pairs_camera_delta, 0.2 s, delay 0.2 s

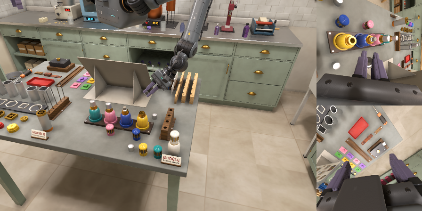R -856 -607 1269, 0 81 59, -69 -42 58, 94. L -53 -63 1027, -72 62 30, -66 -75 -2, 15. Base. Camera 751, 0 -81 -59

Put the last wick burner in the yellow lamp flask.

R: position x=+0 y=+0 z=+0 | L: position x=-17 y=+14 z=-24 rotation rx=-28.6 ry=+10.7 rz=+13.8 grip=-5 | base forward=+0 left=+0 turn_left=+0.0
